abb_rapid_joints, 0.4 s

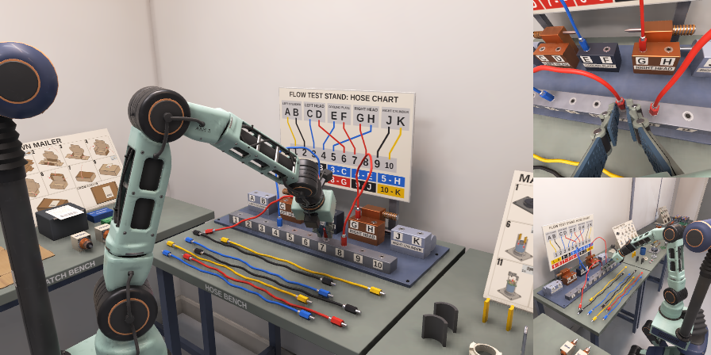R joints 24 11 5 115 55 31 -85, 593 -67 78, 64 24 -73, 37 -93 2, 14. Torso joints 138. Base. Camera -340 -709 572, 71 64 -29, 66 -75 -4
MoveAbsJ [24.1,11.1,5.4,114.8,55.4,30.7,-84.6], vmax, fine, tool0;
g_MoveTo 14.3;
Set_torso [138.0];
Set_base [0.0,0.0,0.0];

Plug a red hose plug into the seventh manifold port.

MoveAbsJ [25.1,13.2,6.7,116.3,59.8,28.5,-90.0], vmax, fine, tool0;
g_MoveTo 0.0;
Set_base [0.0,-0.1,0.0];
